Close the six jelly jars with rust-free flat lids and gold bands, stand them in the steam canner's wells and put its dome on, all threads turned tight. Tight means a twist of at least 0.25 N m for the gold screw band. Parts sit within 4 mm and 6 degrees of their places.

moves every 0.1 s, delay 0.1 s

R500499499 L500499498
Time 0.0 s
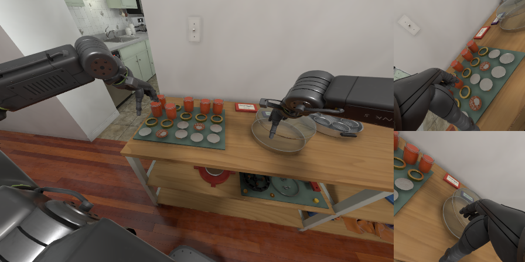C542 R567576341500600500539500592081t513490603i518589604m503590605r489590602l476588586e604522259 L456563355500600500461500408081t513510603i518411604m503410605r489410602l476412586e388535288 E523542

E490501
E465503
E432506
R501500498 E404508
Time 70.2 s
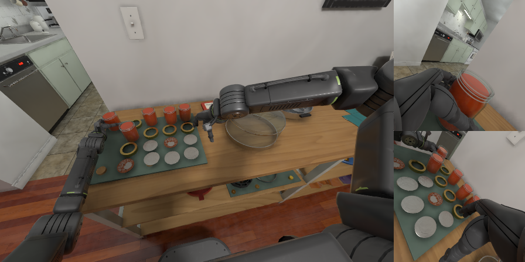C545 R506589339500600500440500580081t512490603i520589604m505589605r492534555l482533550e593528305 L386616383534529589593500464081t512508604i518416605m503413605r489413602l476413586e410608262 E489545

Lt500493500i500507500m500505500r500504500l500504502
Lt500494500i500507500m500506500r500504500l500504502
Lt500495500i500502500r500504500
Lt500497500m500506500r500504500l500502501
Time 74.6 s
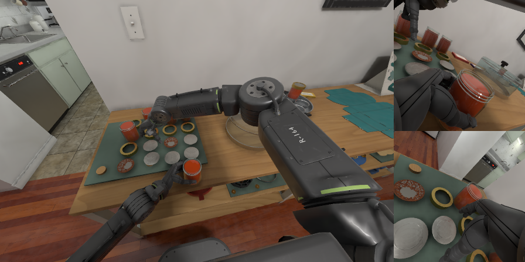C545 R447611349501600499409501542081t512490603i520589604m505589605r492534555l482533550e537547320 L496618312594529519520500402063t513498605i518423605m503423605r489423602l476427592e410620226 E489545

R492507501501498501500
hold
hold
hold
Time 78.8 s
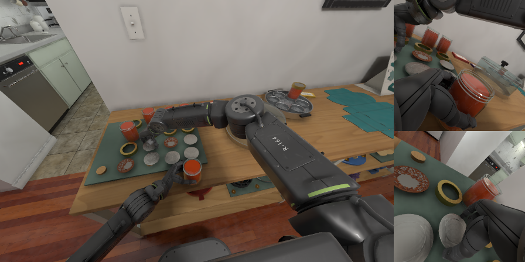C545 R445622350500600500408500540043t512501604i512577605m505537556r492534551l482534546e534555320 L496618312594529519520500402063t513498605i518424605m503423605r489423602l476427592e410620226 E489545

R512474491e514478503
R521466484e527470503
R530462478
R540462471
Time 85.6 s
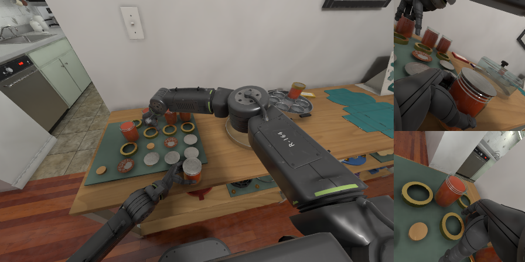C545 R444610367501600499416501554061t513489603i513589604m505537562r492534555l482533550e528553318 L496618312594529519520500402063t513499604i517424605m504423605r489423603l476427592e410620226 E489545

R483514518e460529481
R493509509
R498505504
hold
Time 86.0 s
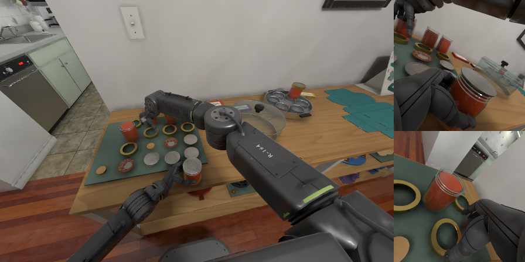C545 R440614371500600499417500555061t513489603i513589604m505537562r492534555l482533550e517560313 L496618312594529519520500402063t513499604i517423605m504423605r489423603l476427592e410620226 E489545

hold
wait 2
Rm500500501
Ri502500500m500501510
Ri505500500m499512529
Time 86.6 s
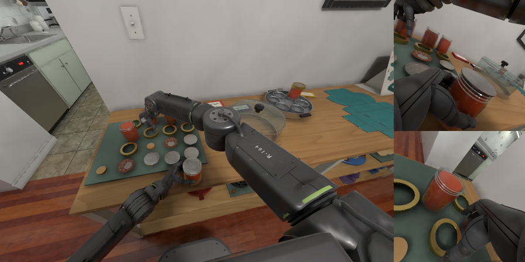C545 R440614372500600500417500555061t513489603i513589604m505536563r492534555l482533550e517561313 L496618312594529519520500402063t513499604i517423605m504423605r489423603l476427592e410620226 E489545

Ri506500500m499537540
Ri505502500m500549533
Rm501542515
Rm501524502
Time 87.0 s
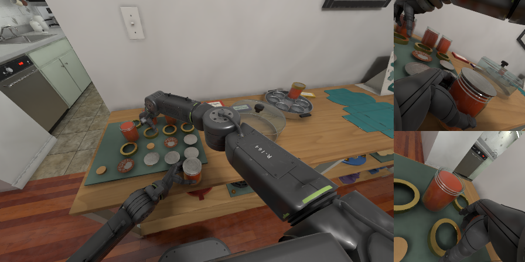C545 R440614372500600500417500555079t513489603i519587605m504574606r492534555l482533550e517561313 L496618312594529519520500402063t513499604i517423605m504423605r489423603l476427592e410620226 E489545

Rm501509499
hold
hold
hold
hold
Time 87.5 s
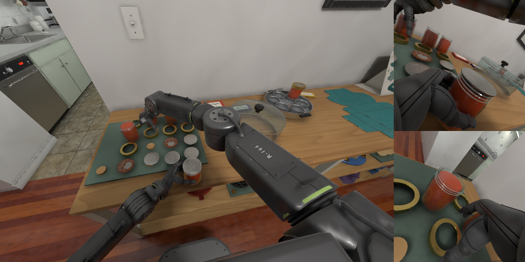C545 R440614372500600500417500555081t513489603i520589604m505589605r492534555l482533550e517561313 L496618312594529519520500402063t513499604i517423605m504423605r489423603l476427592e410620226 E489545

hold
R502505498t500502501i500498501m500498500
R502511498
R502519498
R502524499
R502522499
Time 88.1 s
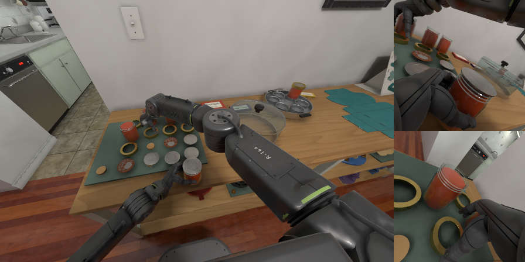C545 R440619372500600500417500555081t513491604i520588605m505588605r492534555l482533550e516564312 L496618312594529519520500402063t513499604i517423605m504423605r489423603l476427592e410620226 E489545

R502516498
R502508498
hold
R501500499
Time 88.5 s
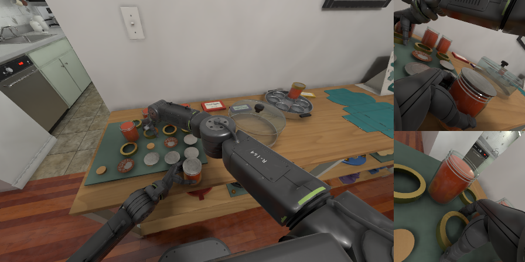C545 R440624371500600500417500555081t513491604i520587605m505588605r492534555l482533550e515567311 L496618312594529519520500402063t513499604i517423605m504423605r489423603l476427592e410620226 E489545

hold
hold
hold
Rt500505500i500495500m500495500
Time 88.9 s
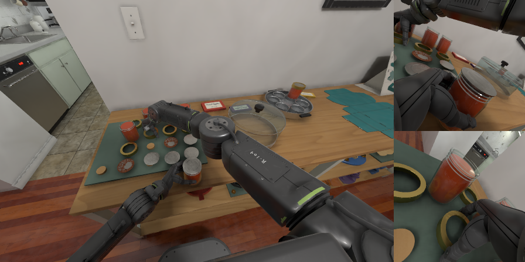C545 R440624372500600500417500555081t513491604i520587605m505588605r492534555l482533550e515567311 L496618312594529519520500402063t513499604i517423605m504423605r489423603l476427592e410620226 E489545

hold
Rt500504501i500495500m500495500
Rt500500501i500495500m500495500
Rt500497500i500500501m500495500
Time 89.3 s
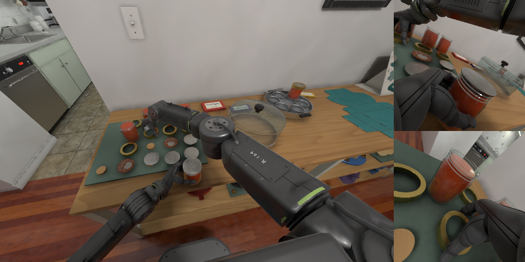C545 R440624372500600500417500555076t513494604i520582605m505583605r492534555l482533550e515567311 L496618312594529519520500402063t513499604i517423605m504423605r489423603l476427592e410620226 E489545

Rt500504501i500496501m500497500
Rt500521503i500490501m500493500r500500498l500500498
Rt501534502i499482500m500486499
Rt501535500i499482500m500483498r500500497
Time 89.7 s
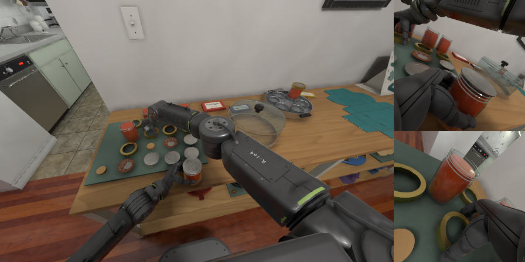C545 R440624372500600500417500555070t513498605i520579606m505580605r492534554l482533549e515567311 L496618312594529519520500402063t513499604i517423605m504423605r489423603l476427592e410620226 E489545

Rt501534500i499480500m500480498l500500498
Rr500500498
Rt501533499r500500498l501500498
R502497498r500500498l501500498
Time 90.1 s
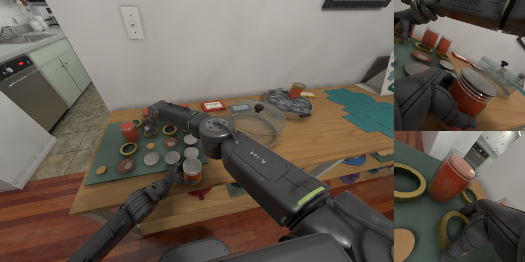C545 R440624372500600500417500555068t513498606i521579606m506579605r492534551l483533547e515567311 L496618312594529519520500402063t513499604i517423605m504423605r489423603l476427592e410620226 E489545

R503493497500499500500
R507487493500494500500t502533499i498480499r500500498l500500498
R513481487500487500500
R522475478500476500500
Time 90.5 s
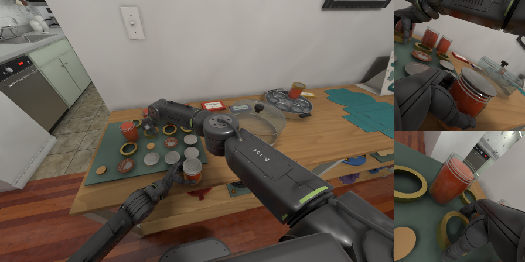C545 R442621370500600500413500550068t513498605i520578606m505579605r492534550l482533545e521565314 L496618312594529519520500402063t513499604i517423605m504423605r489423603l476427592e410620226 E489545

R530472468500465500500r499501498l500501499
R537471462499455500500e552494515
R540474458499449500500e544499510
R540477458499445500500e533502505 L501499500500502500500
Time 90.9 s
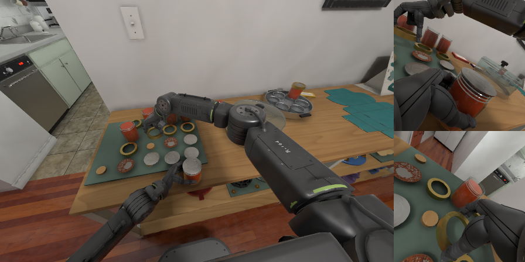C545 R454611357501600501400501497068t513498605i520578605m505579605r491535548l482534544e539562320 L496618312594529519520500402063t513499604i517423605m504423605r489423603l476427592e410620226 E489545

R539481459499444500500r500501499l500501499e521502503 L501499500500504500500
R537483460498443500500e512491502 L501499500500508500500
R536484461498443500500e506480502 L501499501500513500500t500464494i500520499m499510499r501505500
R536484461498443500500e502469502 L501500501500518500500
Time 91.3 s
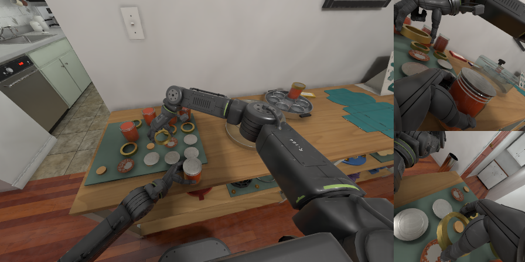C545 R465606345500600502418501442068t513498605i521578605m505579605r491535547l482535543e546560322 L496618312595529511512500401063t512498604i517423605m503423605r489423603l476427592e404616232 E489545

R536484460498443499500e496448499 L501499502500523500500
R535486462498446499500e487431494 L499499502500523500500
R533488466499453499500e480423487 L498499503500521500500
R531489469499458499500e472426480 L496499504500518501500
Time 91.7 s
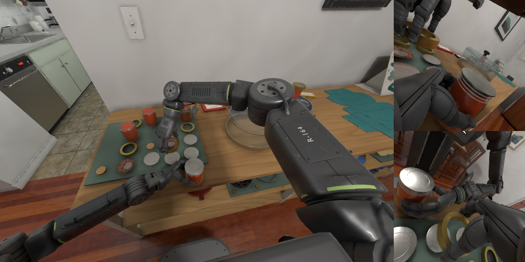C545 R477602332499600501470501405068t513498605i521578605m505579605r491535547l482535543e544539320 L498618312595528485485501401063t512498604i517423605m503423605r489422602l476427592e392596253 E489545

R533490467499459499500e473434475 L495500505500517501500e499412571
R538491463499455499500e477443473 L495500505500518502500
R539494462499457499500e487456476 L496500503500517502500
R536497465499462499500e499473486 L498500502500513502500
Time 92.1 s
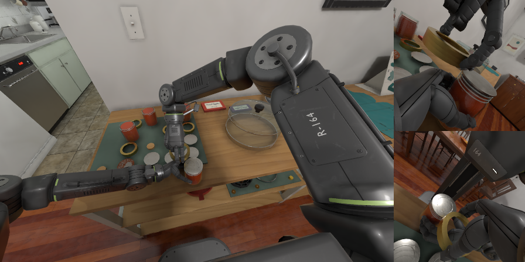C545 R490599318499600501526501403068t513498605i521578605m505579605r491535547l482535543e537517312 L496618313589528465464501407063t512498604i517423605m503423605r489423602l476427592e393570275 E489545

R528501472499472499500e506489495 L499500500500509502500
R518504482499482499500e508500502
R509504490499490499500e505504503
hold
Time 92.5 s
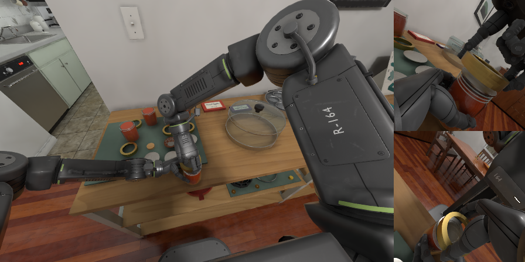C545 R496600313500600500545500411068t513498605i521578605m505579605r491535547l482535543e540515311 L496618313587529460458500409063t512498604i518423605m503423605r490422602l476427592e396564279 E489545

hold
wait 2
R501500499
R502502500499500500500e497501500
R503504500498500499500e495501500
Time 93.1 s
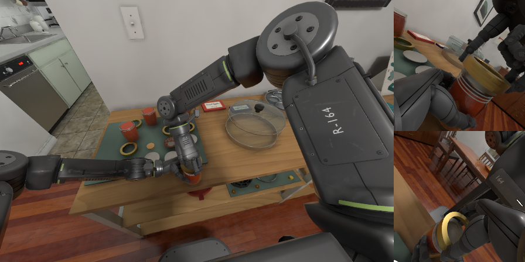C545 R496600312500600500546500411068t513498605i521578605m505579605r491535547l482535543e540515311 L496618313587529460458500409063t512498604i518423605m503423605r490422602l476427592e396564279 E489545

R503505500
R502506500
R501506499e501509505
R501507499e503511506
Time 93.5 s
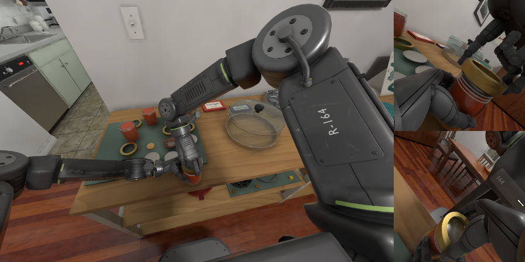C545 R497602313501600498546498411068t513498605i521578605m505579605r491535547l482535543e539516311 L496618313587529460458500409063t512498604i518423605m503423605r490422602l476427592e396564279 E489545

R501507499e504511506
R501506499t501532500i497481500r500501500e503510506
R500504499
hold
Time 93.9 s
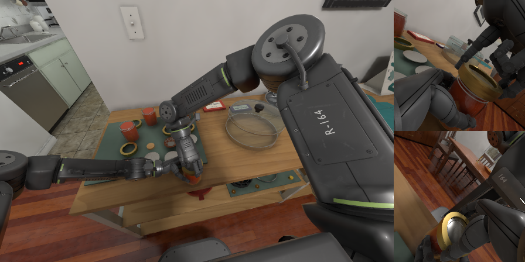C545 R497604312501600498546497411068t513498605i520578605m505579605r492536547l482535543e540519313 L496618313587529460458500409063t512498604i518423605m503423605r490422602l476427592e396564279 E489545

R501499499 L500499499
R501499499
hold
hold
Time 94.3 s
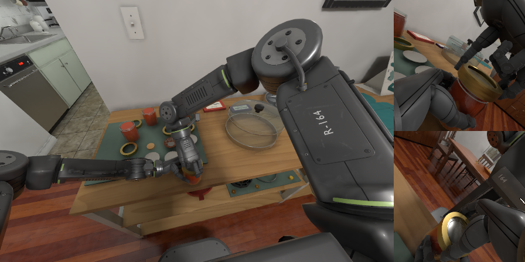C545 R497604312501600497546497411068t513498605i520578606m505579605r492536547l482535543e540520313 L496618313587529460458500409063t512498604i518423605m503423605r490422602l476427592e396564279 E489545

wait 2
R500500500 Le499505498
L501499499e496513493
Lt502464495m501510500r500506501e493520488
Le493523486
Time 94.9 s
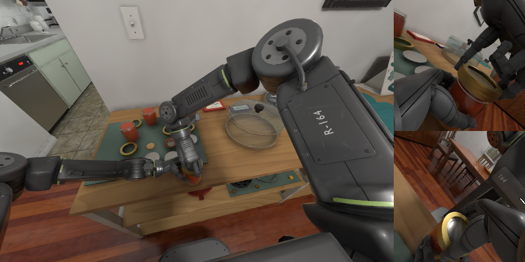C545 R497604312501600497546497411068t513498605i520578606m505579605r492536547l482535543e540520313 L496618313587529460458500409063t511498604i518423605m503423605r490422602l476427592e394567277 E489545

Ll500502500e494523486
Le495521487
Le497521488
R501500499501506501500t500531500i498480500m501481498 L501499499500498500500m500511499r500505500
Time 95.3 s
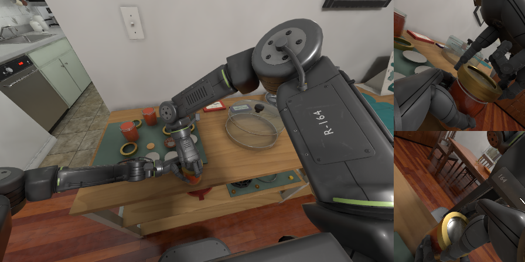C545 R497604312501600497546497411068t514498605i520578606m505579605r492536547l482535543e540520313 L496618313587530460458500409063t511498604i518423605m503423606r489422603l476427592e392574272 E489545

R501500499501514501500e517510507 L500500499500495500500
R501501498500529501500e534519512 L500500498500489500500
R501501498500542501500e551528514 L501500497500484499500
R501501498501555500500e566534511 L501499496500480499500t504464495m501510499l500500501
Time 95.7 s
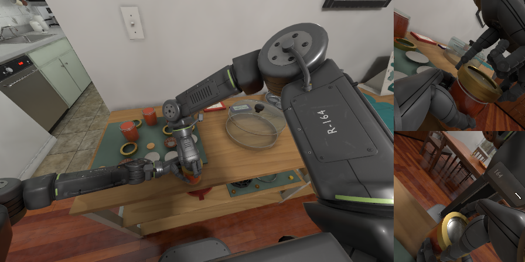C545 R497604312501600497526497403068t513498605i520578606m505579605r492536547l482535543e550524316 L496618313590530467465500406063t511499604i518424605m503423605r489423603l476428592e391580267 E489545

R501501498501564500500e576540505 L501499496500477500500
R501501498501570501500e577537496 L502499495500476500500l500502500
R500502498500573501500e571522487 L502500495500475500500m500509499l501500500
R499501499500573501500 L502500495500474500500
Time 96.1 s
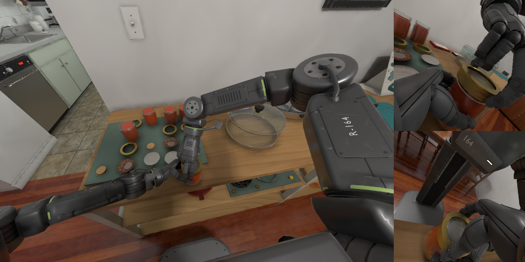C545 R497604312499600498453498412068t513498605i520578606m505579605r492536547l482535543e575535316 L496617313595530491491500400063t511499604i518424605m504423605r489422603l476427592e390595252 E489545

R499501499500572501500e536478479 L501500495500474499500m500510499l500501500e523548456
R499501499500558502500 L501500496500478499500l500501500e523538465
R499500498500539502500e503469487 L501499497500485499500e518526477
R499500498501523501500 L501499497500490499500
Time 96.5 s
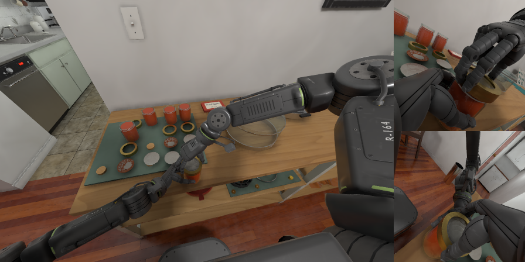C545 R496605312497600499404497471068t513498605i520578606m505579605r492536547l482535543e584527310 L495618313594530517518500402063t512498605i518423605m503422605r489422603l477427592e396608241 E489545

R499501499501516499500 L501499498500493499500
R499500499501514499500 L502499498500495500500
R500500499500514499500 L502499498500495500500
R501501499500514499500e474468491 L502499498500495500500
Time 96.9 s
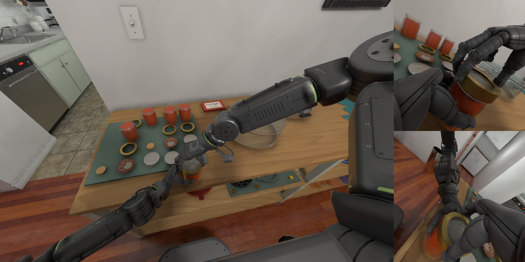C545 R496605312497600500400497492068t513498605i520577606m505579605r492536547l482535543e578516307 L495618313592530525526500403063t512498605i518423605m503422605r489422603l477427592e399611237 E489545

R501501498500513499500e484481495 L502499498500495499500
R500501496500512499500e508510503 L502499497500495500500
R500501498500513500500e525531508 L502499497500495500500
R500501500500518499500e533547511 L502499498500493500500
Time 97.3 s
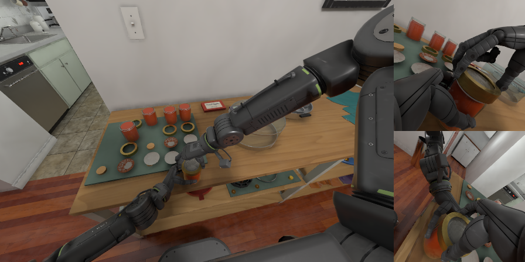C545 R496605311497600500400497507068t511498605i520577606m505579605r492536547l482535543e579516307 L495618312591529530532500405063t512498605i518423605m504422605r489422603l477427592e402614235 E489545

R501502501500536499500 L503500498500488500500t505465495l500501500e520516487
R500502502501554499500 L503500497500481500500
R500501503501568500500t505530500i498480499e483539522 L503499496500476500500e542528476
R499501503501573501500e451512524 L503499496500474499500e548527474
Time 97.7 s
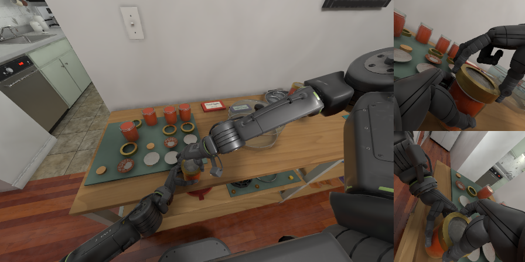C545 R495605312499600501419498558068t511498605i520578606m505579605r492536547l482535543e583533312 L495618312583530547549500413063t513498605i518423605m503422605r489422603l477427592e410620229 E489545

R498501502501573500500e422479518 L502499496501474499500l500502500e551524475
R498501502501573499500e402453505 L502499496501474500500e554521477
R500501501501573498500e394441487 L502498496500474500500e555517480
R501501501501573498500e397441470 L503498496500474500500t502464494l500499500e556513483
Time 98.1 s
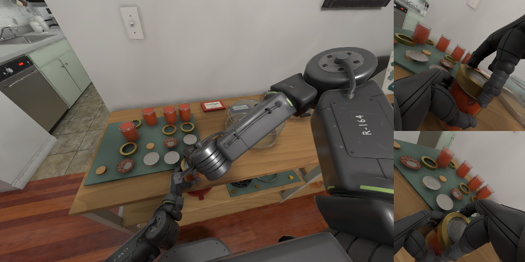C545 R495605313498600501481498598068t512498605i520577606m505579605r492536547l482535543e555521315 L495618312568529567570501429063t514498605i518423605m503423605r489423603l477428592e428627221 E489545

R502501501501573498500e411455464 L504498497500474500500e556509487
R502501501500572498500 L504498497500474500500e552506492
R502500500500565499500e460500489 L504499498500476500500e543503500
R502501500499556499500e474505495 L503499498500480500500t502464495r501505500l500502500e535501503
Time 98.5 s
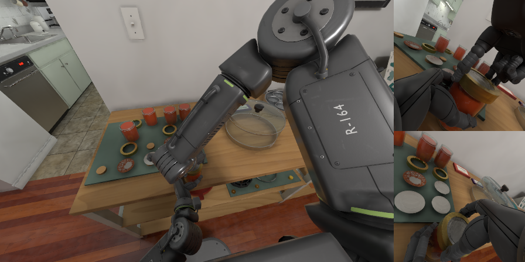C545 R496606314501600503562497579068t513497605i520577606m505578605r492536547l482535543e531511307 L496618312544529585589500454063t513498605i517423605m503423605r489423603l477427592e446630218 E489545

R501501499499545500500e481502495 L503499499500484500500
R500500498499534500500e483498491 L502499498501488500500
R500500498499525500500e484494489 L501499498501492500500t502464494l500499500
R500500498499517500500e486493488 L501499499500494499500
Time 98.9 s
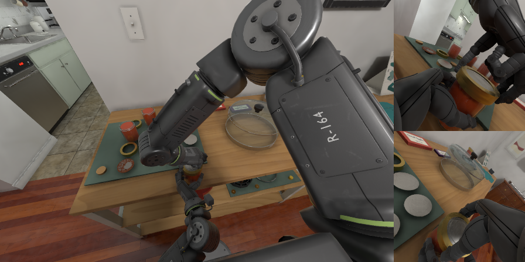C545 R496606314503600502592497538068t510497605i520577606m506579605r492536547l482535543e525510303 L496618312528529591596501471063t512499605i518424605m503423605r489423603l477428591e453630219 E489545

R499500498499510501500t508531501
Ll500502501
Rt511531501i496481500
R500500499
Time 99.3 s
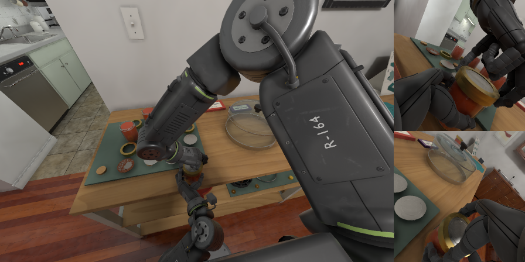C545 R496606314503600501596497528068t508498605i521577606m507579606r492536547l482535543e522509301 L496618312526529592596500473063t511499604i518424605m504423605r489422602l476427592e455630219 E489545

Lt506464495
Rt512531500i495480499 Lt506466495i499519499m500510499l500501500
Lt503483500i500509500m500505500r500503500
Lt499500500i500499500m500499500r500499500l500499500
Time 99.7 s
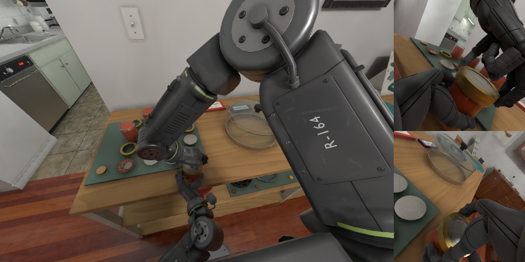C545 R496606314503600501596497528068t510498605i520577606m507579606r492536547l482535543e523509301 L496618312526529592596500473063t511499604i518424605m504423605r490422602l476427592e455630219 E489545

Rt512531500m498481497 Lt500501500
Lt500502500i500498500m500498500r500498500l500498500
Lt501502500i500499500m500499500r500498500l500498499
Lt500503500i500498500m500498500r500497500l500497499
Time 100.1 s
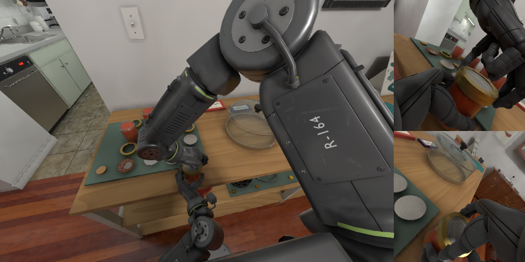C545 R496606314503600501596497528068t519497605i518577606m504578605r492536547l482535543e523509301 L496618312525529592597500474069t510501604i518420605m504419606r489420602l476425592e455630219 E489545

Rt500531500i499480499m502484498 Lt501508500i499494500m500492500r500491500l500493497
R500499499500501501500t497531500 Lt501509499i499493500m500489500r500491500l500488495
Rt495531500i500480499 L500500499t502507499i499492498m500492499
Rt494531500 Li500497499m500498499
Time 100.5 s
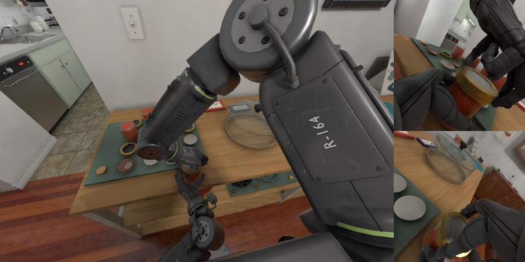C545 R496606314503600501596497527067t520498605i518577606m504577605r492536547l482535543e523509301 L496618312525529592597500474081t512510603i517412605m504409606r489411603l477416588e455630219 E489545

Rt493531500 Lt501500500l499496498
Lm500501500
R500498499t494531500m502483498
R500494499
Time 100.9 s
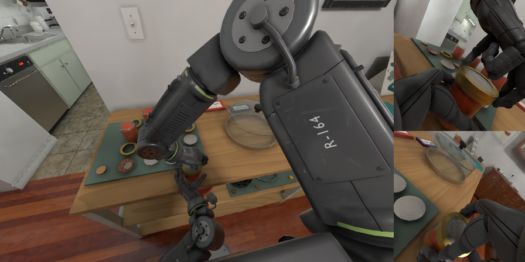C545 R496606314503600501596497527068t515497605i519577606m504578605r492536547l482535543e523509301 L496618312524529592597500474081t513510603i517413605m504410605r489410603l476413586e455630219 E489545

R500486499e509496501
R500477499e511490497
R501470504500499500500e511483491
R503466511500496500500e510478485
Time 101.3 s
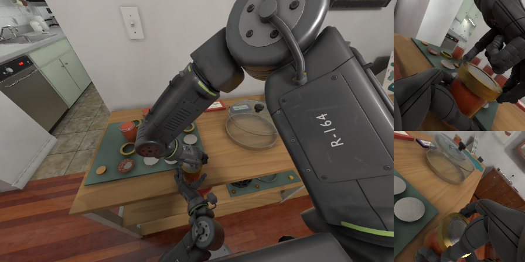C545 R496601314502600501596498527068t512497605i519577606m505578605r492536547l482535543e526506300 L496618312524529592597500474081t513510603i518413605m504410605r489410603l476412586e455630219 E489545

R505465524500491500500e513480487 L497498500e501500498
R508469538500486500500e518486494 L492494503e503499492
R512476552501480499500e523495504 L482488508500501500500e506498486
R514484562501475499500e522499507 L470483514500502500500e501499487
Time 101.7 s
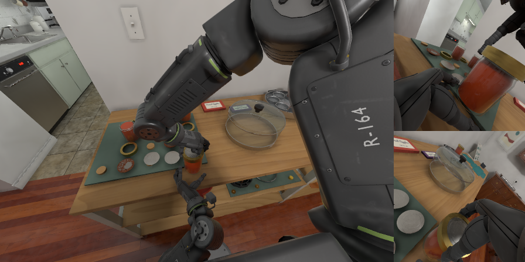C545 R498590326502600501591498541068t512497605i519577606m505578605r492536547l482535543e532500298 L493616313525529592597500474081t513510603i518413605m504410605r489410603l476412586e456630217 E489545

R515489569502471499500e523503510 L456477519501503500500
R515492572502467499500e528508514 L444473523501504500500
R515494572502464499500e541519524 L436471526501504501500
R516496573502463499500e549527528 L433471528501505501500
